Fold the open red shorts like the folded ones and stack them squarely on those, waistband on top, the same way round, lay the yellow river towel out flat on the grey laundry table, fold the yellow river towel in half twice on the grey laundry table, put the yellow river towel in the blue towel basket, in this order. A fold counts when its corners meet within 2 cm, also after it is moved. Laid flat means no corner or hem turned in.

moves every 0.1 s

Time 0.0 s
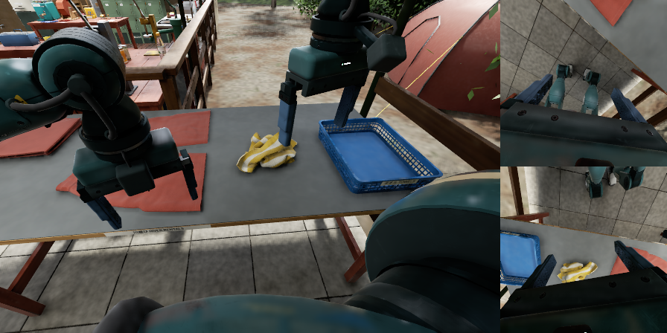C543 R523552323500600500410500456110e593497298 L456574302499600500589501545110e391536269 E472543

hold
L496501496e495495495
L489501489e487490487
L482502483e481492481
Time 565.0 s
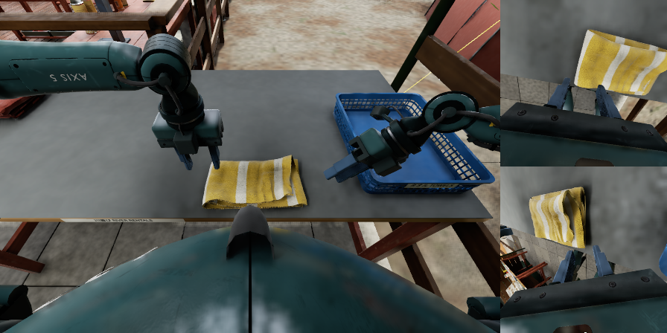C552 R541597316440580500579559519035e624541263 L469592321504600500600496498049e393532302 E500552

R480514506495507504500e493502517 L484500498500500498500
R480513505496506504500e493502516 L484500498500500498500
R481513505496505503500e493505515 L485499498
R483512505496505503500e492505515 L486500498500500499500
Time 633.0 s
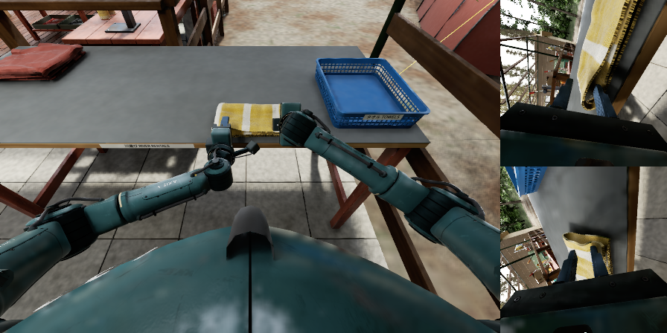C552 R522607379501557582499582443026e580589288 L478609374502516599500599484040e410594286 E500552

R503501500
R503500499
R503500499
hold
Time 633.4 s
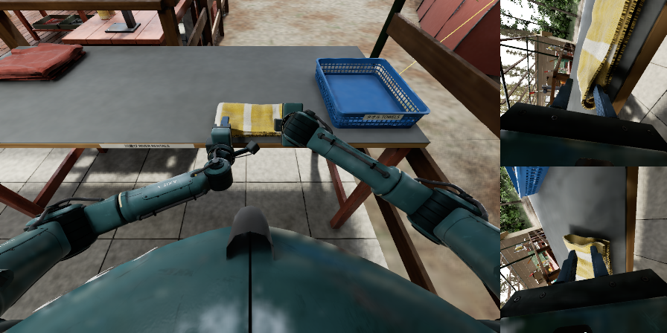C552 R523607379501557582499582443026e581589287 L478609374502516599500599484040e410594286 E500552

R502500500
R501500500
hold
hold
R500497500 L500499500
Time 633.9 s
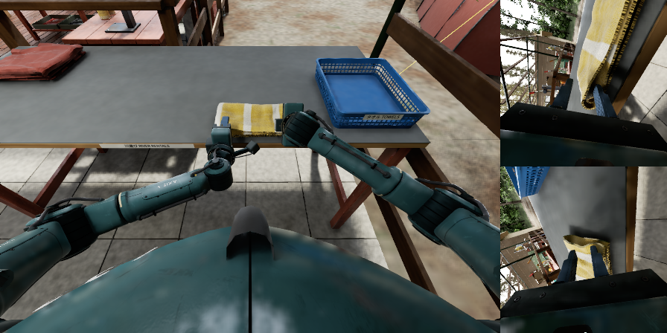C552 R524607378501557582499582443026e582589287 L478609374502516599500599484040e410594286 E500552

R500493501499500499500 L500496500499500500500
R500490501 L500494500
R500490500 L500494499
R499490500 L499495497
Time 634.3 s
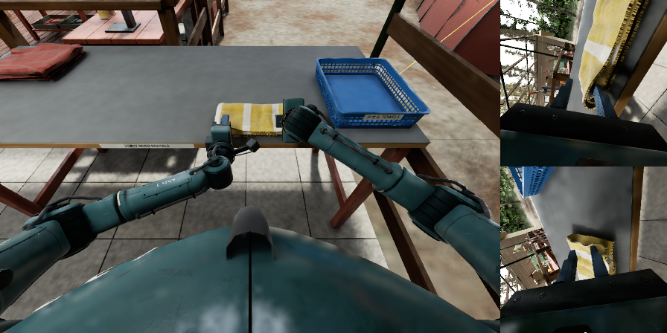C552 R524604378502558581499581442026e582587288 L478607374502517598500598483040e410594286 E500552

R500490501 L499495495
R499491501 L500495490
R499492501 L501495486499500500500
R497493501 L501494488498500500500
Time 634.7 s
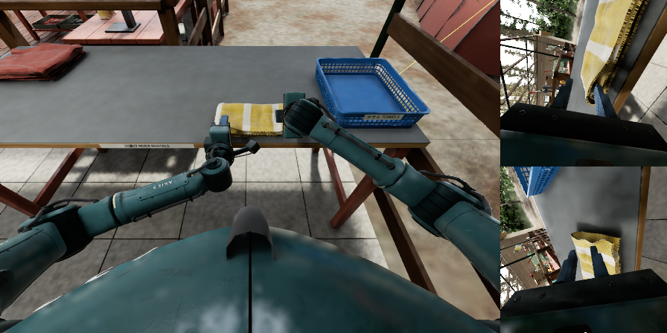C552 R523600379502558581499582442026e581586290 L478605370502518598500598482040e409594285 E500552

R497495502 L500493494498500500500
R497497503499500500500 L500491498496500500500
R497498503 L500490500495500500500
R497499503499500500500 L501488501494500500500
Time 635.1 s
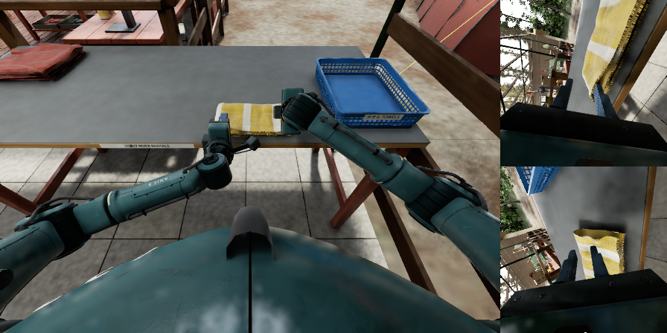C552 R522598380501559581499581441026e580585291 L478602368502522597500597478040e408593286 E500552

R496499503 L501489501494500500500
R496499504499500500500 L502490501494500500500
R496500504498500500500 L501492501493500500500
R496500504498500500500 L501495502493500500500
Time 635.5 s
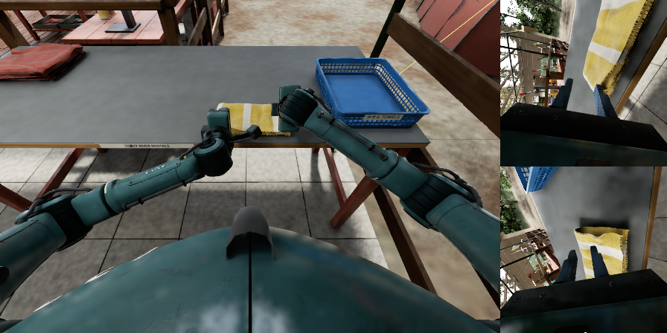C552 R521598381502560580499580440026e578584293 L478597369501532595500595468040e409590289 E500552

R496499504 L501498503493500500500
R496500504499500500500 L501500504493500500500
R495500504498500500500 L501500505494500500500
R496500504498500500500 L501500507494500500500
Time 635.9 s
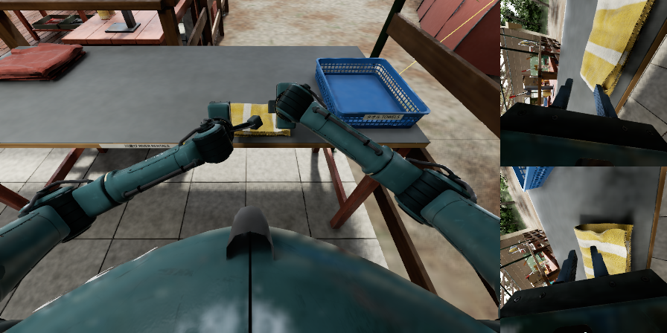C552 R519598383502562579499579438026e575583295 L479596370501541591499591459040e410588292 E500552

R496500504 L501501509493500500500
R496500504499500500500 L501500510493500500500
R496501504498500500500 L501500511494500500500
R497501504 L501500512494500500500
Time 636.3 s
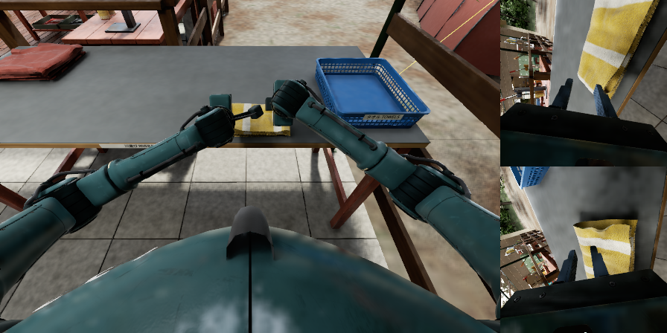C552 R517598385502564577499577436026e573582296 L479597375501550587499587450040e413586295 E500552

R497501504499500500500 L501500513494501500500
R496501503499500500500 L501501513494501500500
R496500503499500500500 L500500513494500500500
R497501504498500500500 L501500513495500500500
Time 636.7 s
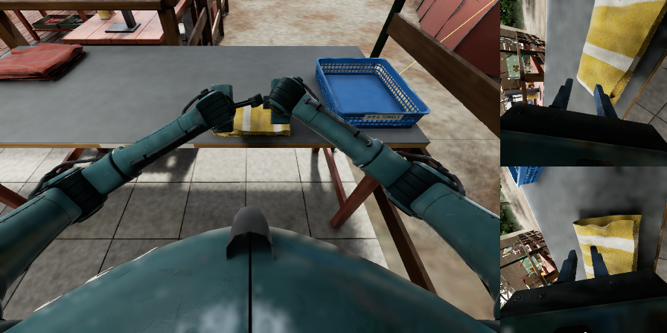C552 R516598386502565576499576435026e571582298 L479597380501557582499582443040e416583299 E500552

R498501504 L501500513495500500500
R497501503 L501501513495500500500
R497501503499500500500 L501500513496500499500
R497500503 L501500512496500500500
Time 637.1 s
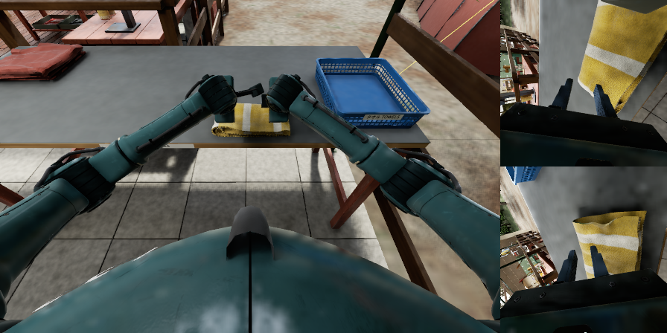C552 R514599388502566575499575434026e569581299 L480597386501563578499578437040e419580302 E500552

R498500503499500500500 L500501511496500500500
R499501502 L501501510497500500500
R499501502 L500501509498500500500
hold
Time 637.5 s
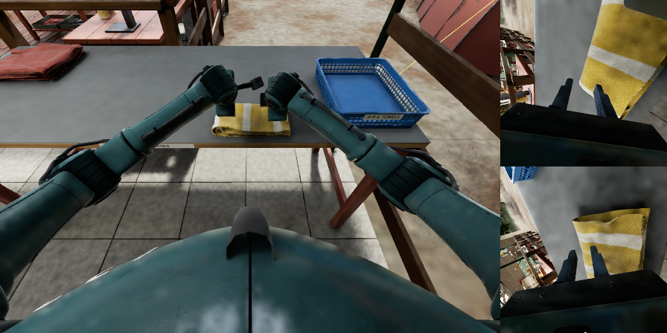C552 R514599389502567574499574433026e568580299 L480597390501566575499575434040e422577304 E500552

R499500500 L501500501499500500500
L501500500
hold
hold
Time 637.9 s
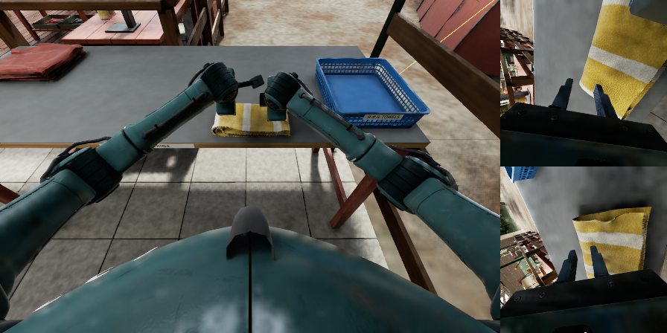C552 R514599389502567574499574433026e567580299 L480597391501567574499574433040e423577304 E500552

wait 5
R500502500 L499502499
R500503500 L499504499
R500505500 L500506500
R500505500 L501507500
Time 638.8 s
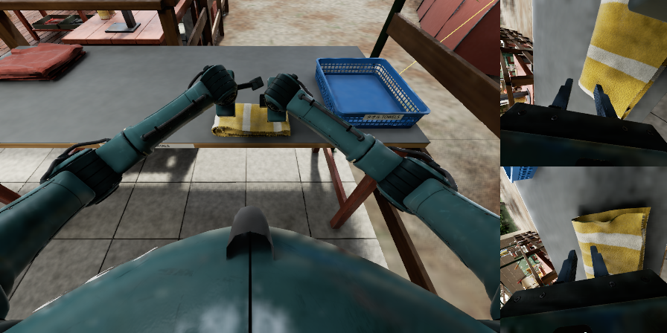C552 R514600389502567574499574433026e568581299 L480599391501567574499574433040e423578304 E500552

R500506500 L501508500
R500506500 L500508500
R500507500 L499509500
R500507500 L500509500
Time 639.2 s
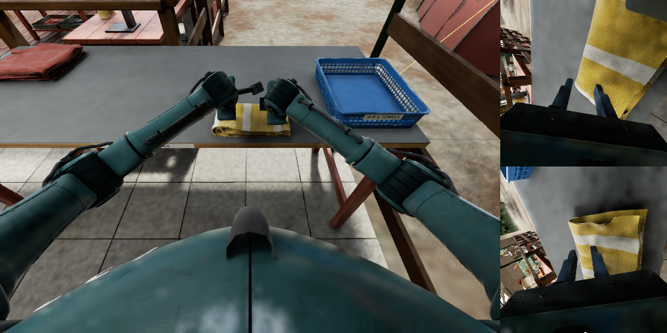C552 R514603389502567574499574433026e567582298 L480602391501567574499574433040e423579303 E500552

R500507500 L500509500
R500506500 L500509500
R500506500 L499508500501500500500
R500505500 L500506500
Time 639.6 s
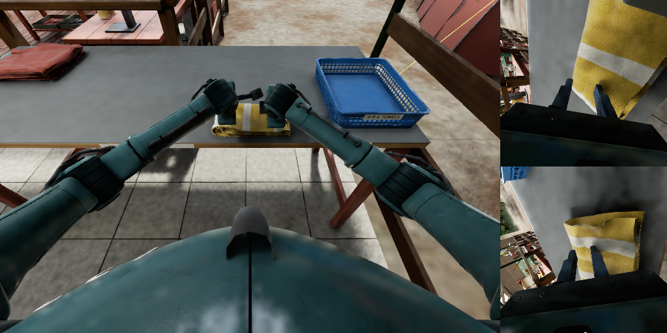C552 R514606389502567574499574433026e567583298 L480606391501567574499574433040e423580302 E500552

R501504500 L500505500
R501504500 L500505500
hold
hold
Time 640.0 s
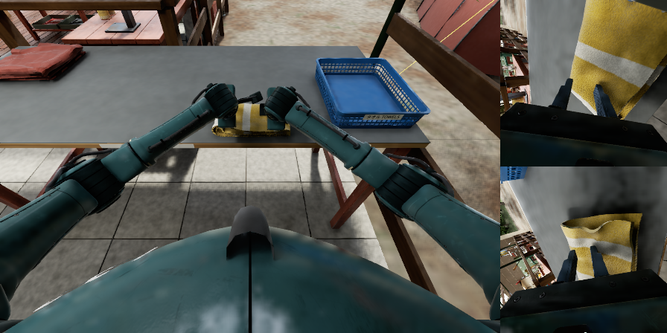C552 R514607389501567574499574433026e567583297 L480608391501567574499575433040e423581302 E500552

hold
hold
hold
R500500499
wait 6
L500501500
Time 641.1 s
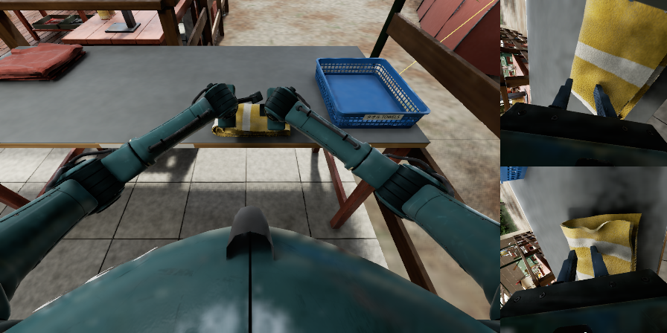C552 R514607389502567574499574433026e567583297 L480608391501567575499575433040e423581302 E500552

R500501500 L500502500
R500502500499500501500 L500503500
R500503500 L500503501
hold
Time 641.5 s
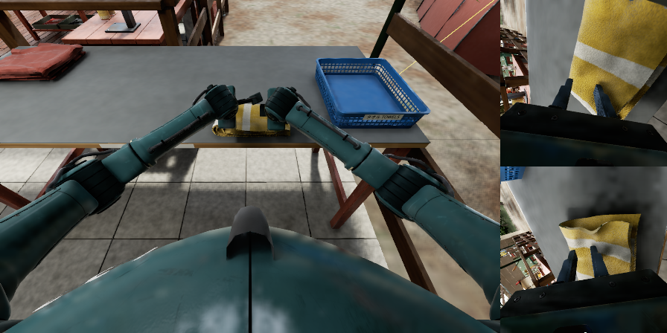C552 R514608389501567574499574433026e567583297 L480609391501567575499575433040e423581301 E500552

R500502500 L500502500
R500502500 L500502500
R500502500
hold
hold
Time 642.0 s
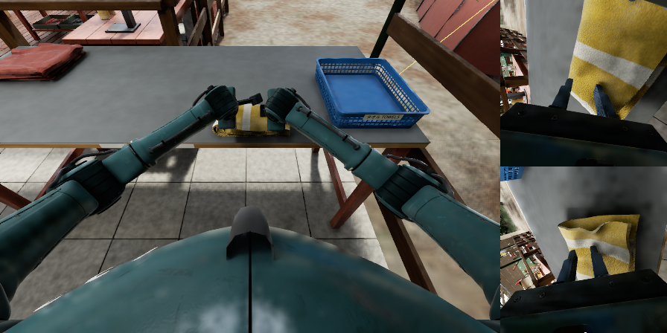C552 R514608389501567574499574433025e567584297 L480609391501567575499575433040e423582301 E500552

R500501498 L500501499e497497501
R500501497 L500501497e497498501
R500501496 L500501496
R501501495 L500501495499500499500
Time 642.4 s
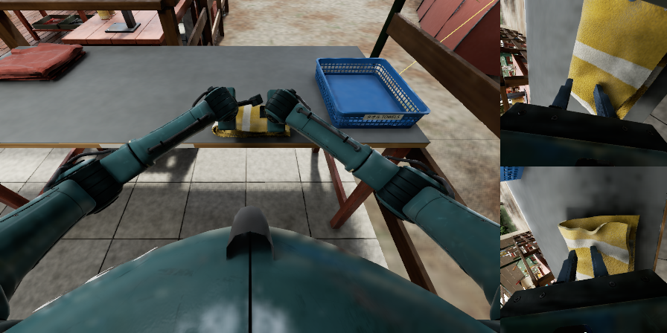C552 R514608388501567574499574433025e568584297 L480609390501567575499575433040e422581301 E500552

R501500494 L500500494
R500500493 L500500494
R500501493 L500501493
R500501493501500500500 L500501493
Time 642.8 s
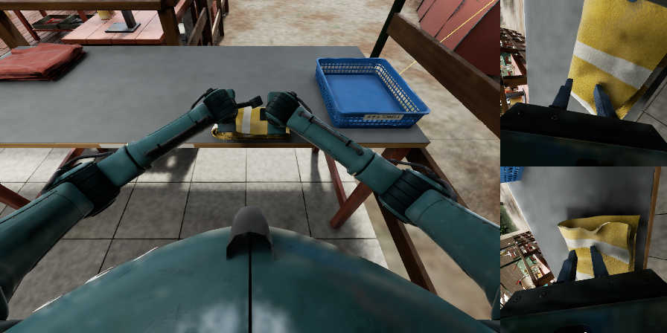C552 R514608385501567574499574433025e569585296 L480609387502567574500574433040e421582300 E500552

R500501493 L500501493
R500501492 L500500492
R500500492 L500501492
R500500492 L500501492
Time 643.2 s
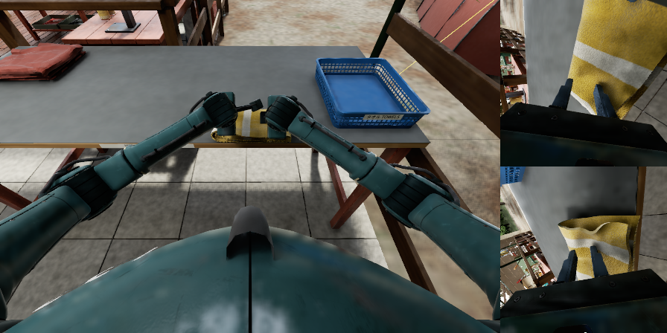C552 R514608382501567575499575433025e571586294 L480609383502567574499574433040e419583299 E500552

R500501492 L500501492
R500501492 L500500492
R500501492 L500501492
R500500492 L500501492
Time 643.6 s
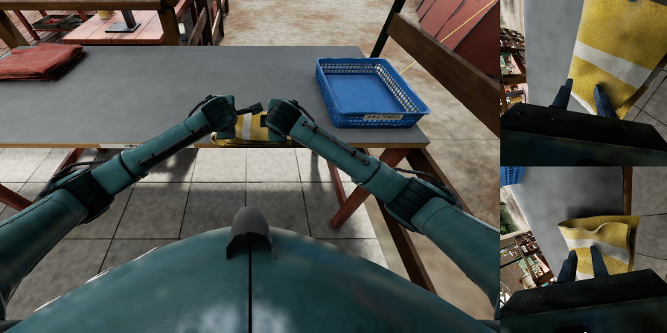C552 R514608378501567575499575433025e572587293 L480609380502567574500574433040e418584298 E500552

R500501493 L500501493
R500501494 L500500494
R500501494 L500501494
R500501494 L500501495
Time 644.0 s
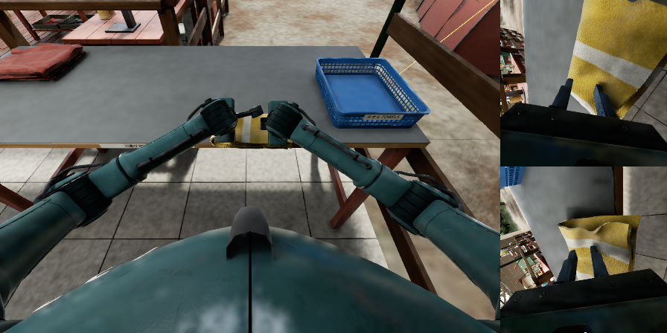C552 R514608375501567575499575433025e573588292 L480609377502567574500574433040e417585297 E500552

R500501495 L500501496
R500501496500500499500 L499500496
hold
hold
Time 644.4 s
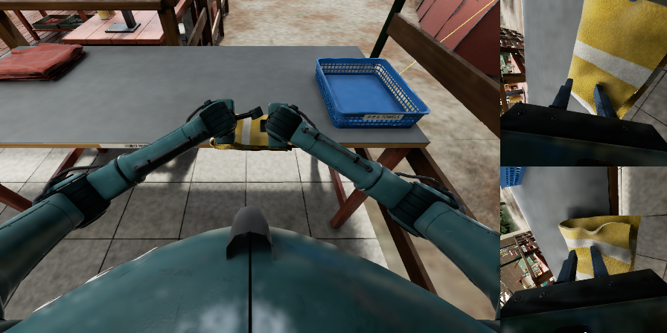C552 R514608374501567575499575433025e574589291 L480609376502567574500574433040e416585297 E500552

hold
R500495500 L500495500
R500490500 L500489500500500501500
R500486501 L500485500501500501500
R500486501501500501500 L501485500
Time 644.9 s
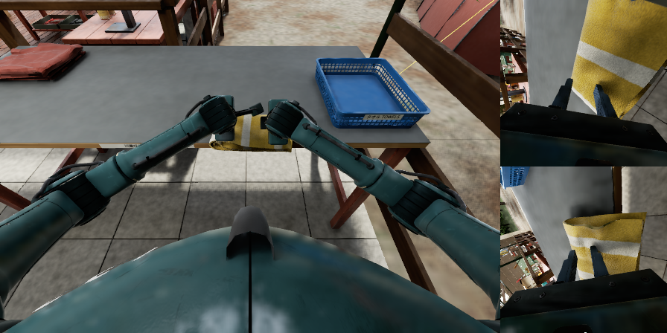C552 R514605374501567575499575433026e574588292 L480605376501567574499574433040e416584298 E500552

R500487500502500501500 L500486499502500500500
R501487499503500500500 L500486498503500500500
R501487494504500500500 L499486494505500500500
R503489489506500500500 L500487489506500500500
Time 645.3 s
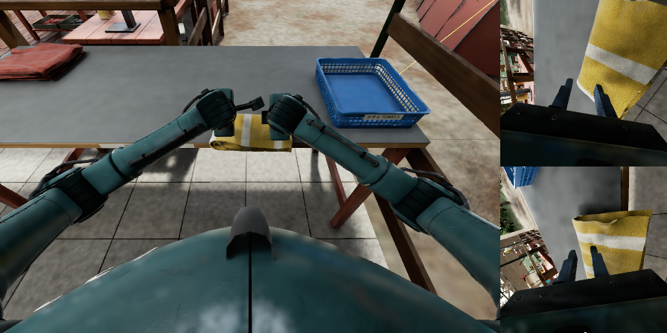C552 R514600373501564577499577436026e575587292 L480599375501563577499577437040e415583298 E500552

R504491485507500500500 L500490484506500501500
R505492484507500500500 L499492483507500501500
R504494484507500500500 L498495483507500500500
R504496485507500500500e511502492 L499497485507500500500
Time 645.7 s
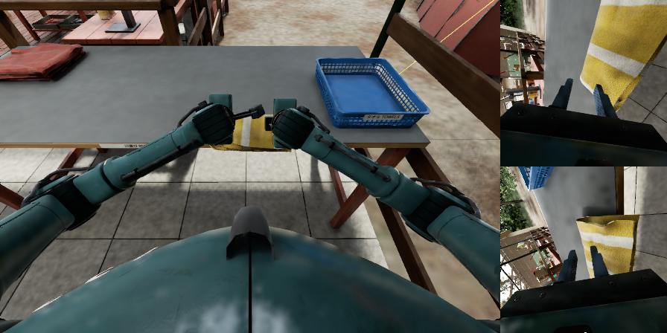C552 R516596367501556583499583444026e579589288 L480596369501556583499583444040e412585295 E500552

R503497486506500500500 L500499486506500500500
R503498487506500500500 L500499487506500500500
R503499487506500500500 L499500487506500500500
R503499488506500500500 L499500488506500500500
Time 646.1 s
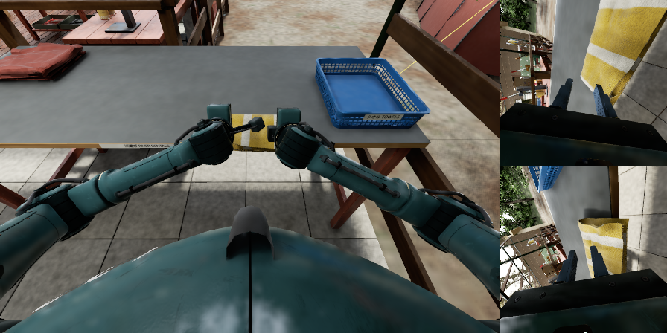C552 R517595360501547588499588453026e583590284 L479595362502548588499588452040e409588292 E500552

R503499489506500500500 L499500488506500500500
R503499490506500499500 L500500489506500500500
R502499490505500500500 L500499490505500500500
R501499491504500500500 L500500491504500500500
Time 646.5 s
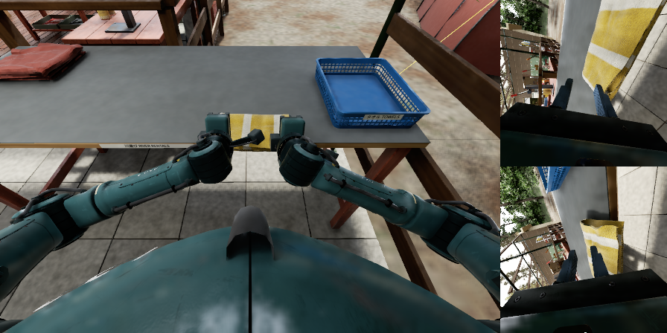C552 R518595356501540592499592460026e586592280 L479595357502540592499592460040e407590288 E500552

R501500495503500500500 L499500495
hold
R500500500 L500500500
hold
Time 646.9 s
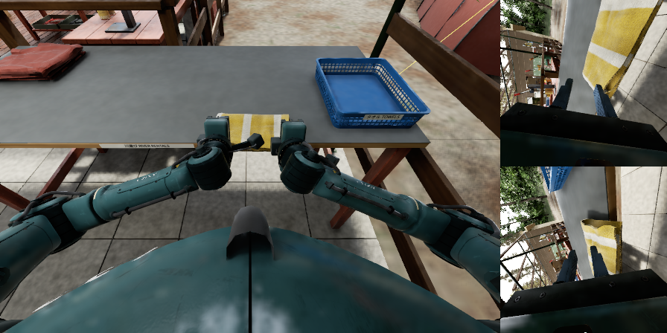C552 R518595354501538593499593462026e587593279 L479595356502538592499592462040e407591288 E500552

R500500499500500500540 L500500499501500500530
R501500497501500500540 L500501497502500500500
R501501495503500500540 L500502494503500500500
R501502493504500500500 L500502492504499500500
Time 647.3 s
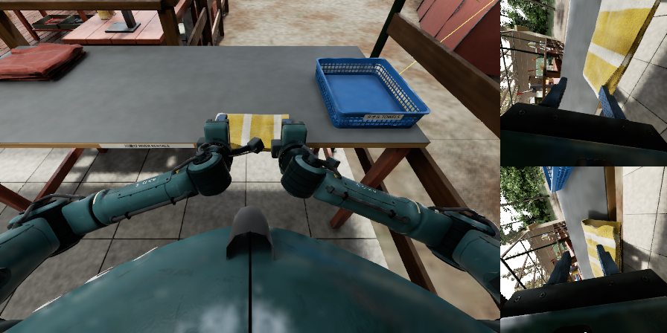C552 R519595353501536593499593464048e587593278 L479595354502536593499593464061e406591287 E500552

R502503493505500500500 L500504491505499500500
R502504493505500500500 L500505492506500500500
R502504493506500499500 L499506492506500500500e496502494
R502505494506500499500 L499506493506500500500
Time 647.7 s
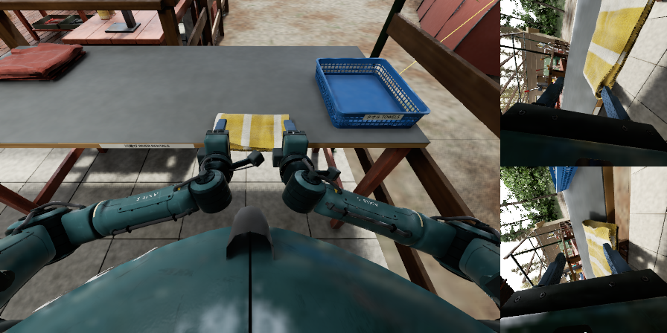C552 R519597350501527596500596473070e589595275 L479597350501527596500596473070e405593284 E500552

R502507494506500500500 L500508493506500500500
R502508495506500500500 L500510495506499500500
R501508496506500500500 L499509496506499500500
R502508498506500500500 L500510497506500500500
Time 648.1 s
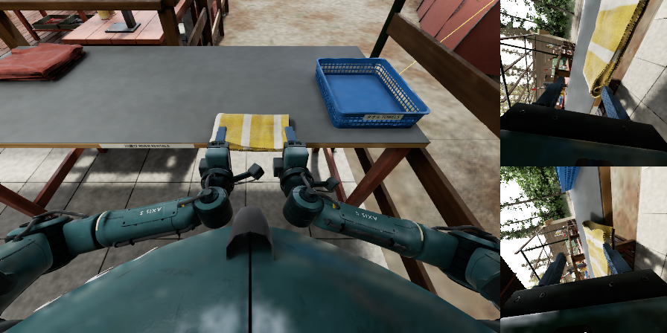C552 R520600348502519598500598481070e590596271 L478601348501518598500598482070e404595281 E500552

R501510498506500500500 L499511499506500500500
R501511499506500500500 L499512500506500500500
R501512499505500500500 L499513499506500500500
R502514499505500500500 L500514499505500500500
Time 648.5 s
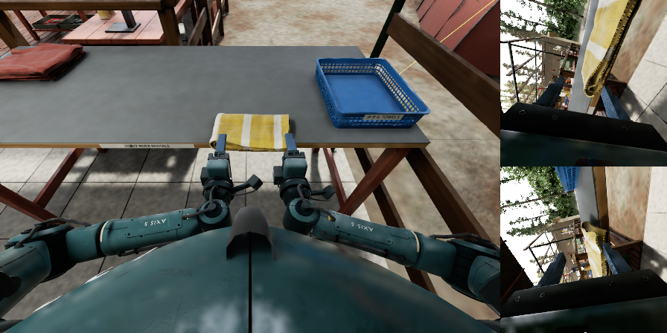C552 R521604348502512599500599488070e591598268 L478606348501510599500599490070e404597278 E500552

R502514500505500500500 L500514500505500500500
R502514500505500500500 L500514501504500500500
R501512500504500500500 L500512500504500500500
R501507500 L500507500
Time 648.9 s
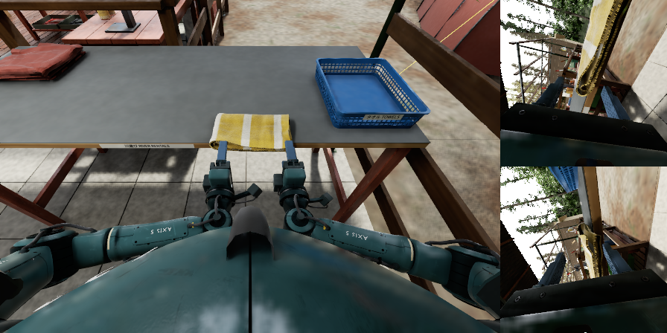C552 R521610348502504600500600496070e590599265 L478612348501503600500600497070e405599276 E500552

R500502500
hold
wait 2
R500501500 L500500500500500501500
R500502500 L500501500500500502500
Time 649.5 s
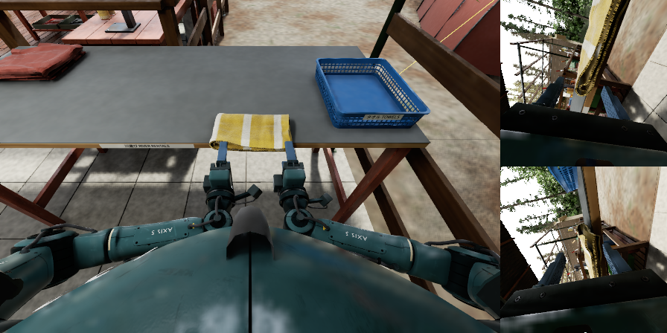C552 R521610348502504600500600496070e590599265 L478612348501503600500600497070e405599276 E500552

R500503501 L500501501500500503500
R500503501 L500501502500500504500
R500504502501500500500 L500501503500500504500
R501504503 L501501503500500505500
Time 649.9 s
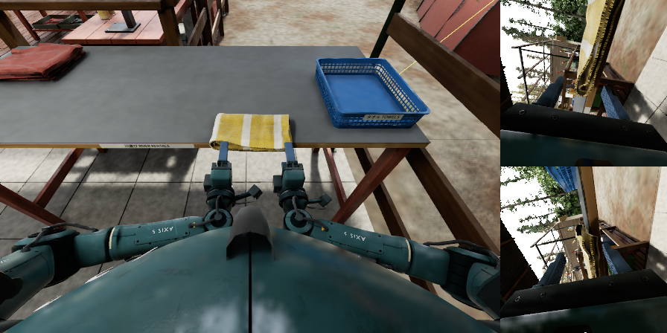C552 R522612348502503600500600497070e590600265 L478613349501503600494600497070e406599276 E500552

R501504504 L501500504500501505500
R500503504 L501500505500501505500
R500502505 L500501506500500505500
R500502505 L501501506499500505500e502496507
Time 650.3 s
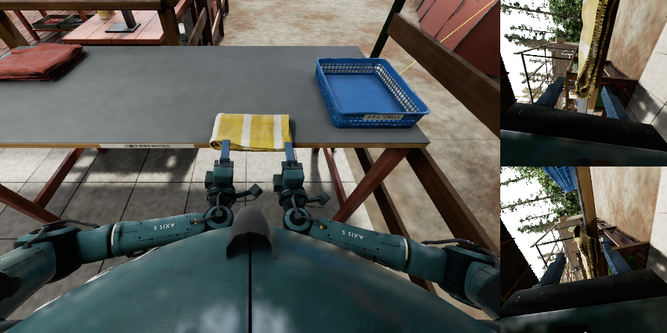C552 R522613350502503600500600497070e589600266 L479613351501503600486599497070e406598278 E500552

R500501505 L501500506499500504500
R500501505 L501500506500500503500
R501500506 L501501505
R501500506e501497506 L500500505500500501500
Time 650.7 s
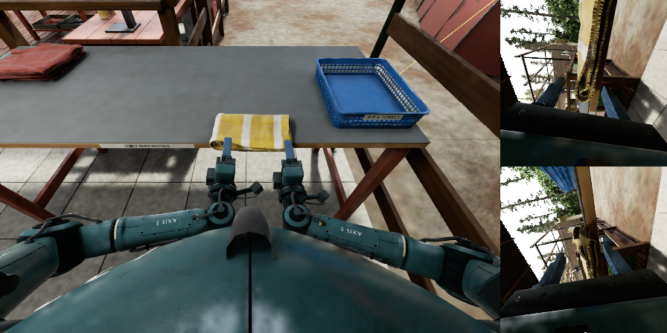C552 R522613352502503600500600497070e589600266 L479613353501503600482598497070e407597280 E500552

R500500506 L500500505500500501500
R500501506 L500500505
R500501506 L500500505500500501500
R500500506 L500500505
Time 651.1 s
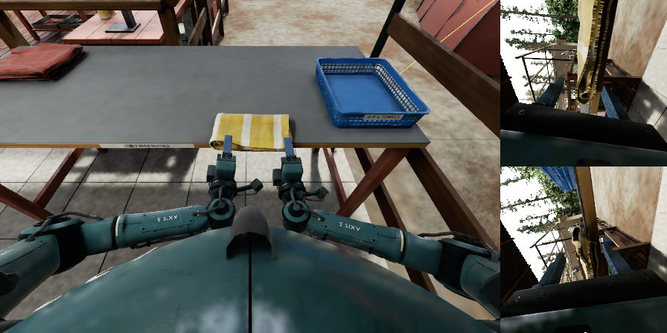C552 R522614355502503600500600497070e588599269 L479613355501503600481598497070e407597281 E500552

R500500506 L500500505500500501500
R500500506 L500500505500501501500
R500500506 L500500504500501501500
R500500506 L500500504500500501500
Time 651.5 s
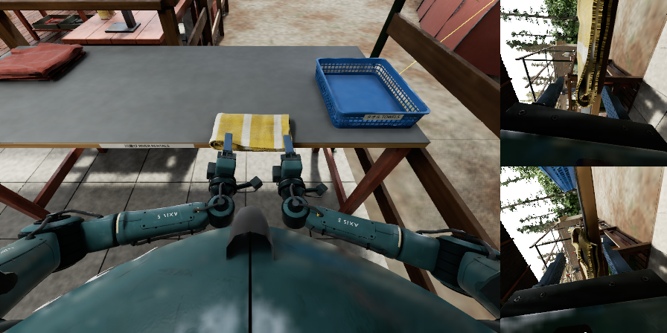C552 R522613358502503600500600497070e587599270 L479613357502503600479598497070e408596281 E500552

R500500506 L501500504
R500500506 L501500505500500501500
R500500505 L500500505
R500500505 L500500505500500501500
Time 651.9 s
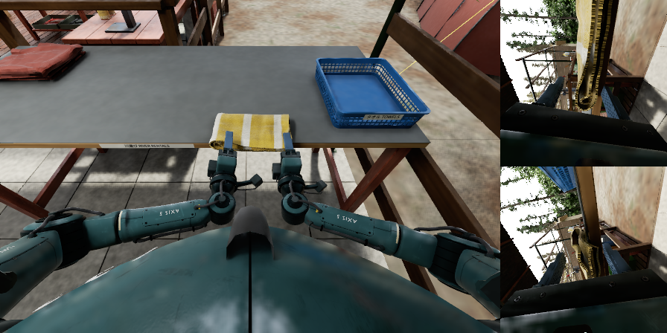C552 R522613360502503600500600497070e587598271 L479613359502503600478598497070e408596282 E500552

R500500506 L500500504
R500500507 L500500505500500501500
R500500505 L500500504
hold
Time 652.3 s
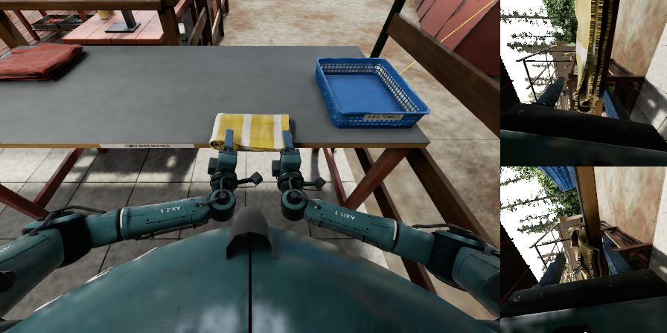C552 R522613362502503600500600497070e586598272 L479613361501503600477597497070e409596283 E500552

hold
hold
R501500500500499499486 L500500500500500500486
hold
hold
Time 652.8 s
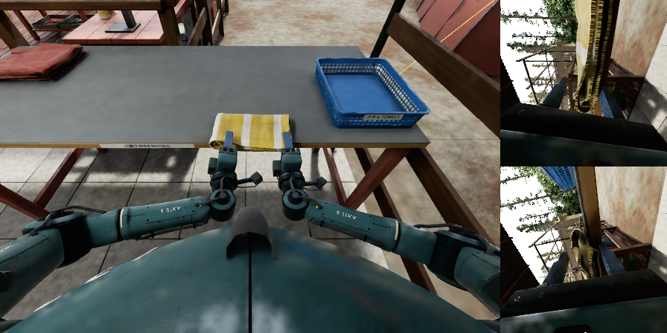C552 R522613362501503600501600497056e587598272 L479613361501503600477597497056e409596283 E500552

L500500499500500499500
hold
hold
hold
R500500499500500500487 L500500500500500500487
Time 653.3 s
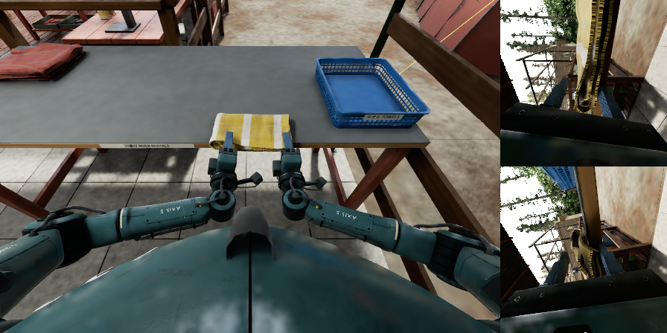C552 R522613362501503600501600497056e587598272 L479613361502503600478597497056e409596283 E500552

hold
R499500500500500501500 L500500501
R499500500 L500500501500500501500
hold
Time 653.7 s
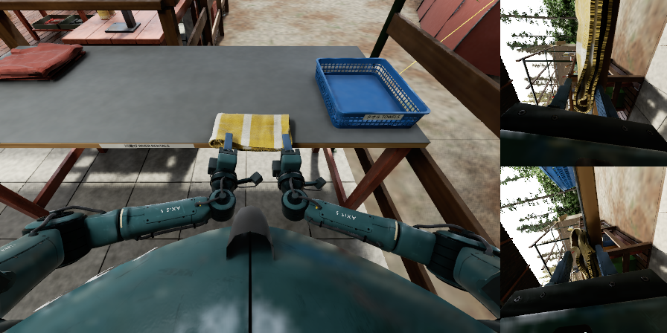C552 R522613362501503600500600497043e586598272 L479613361502503600477597497043e409596283 E500552

hold
hold
R500500500499501500488 L500501500500500500488
L500502500
R500499500 L500503500500500499500
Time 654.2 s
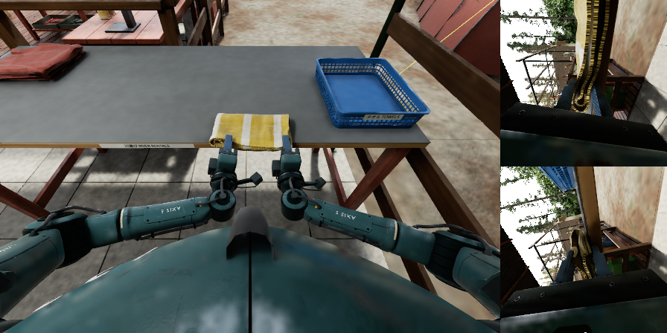C552 R522613362502504600500600496031e586598272 L479613361501503600477597497031e409596283 E500552

R501499500 L499503499
hold
L500501500
hold
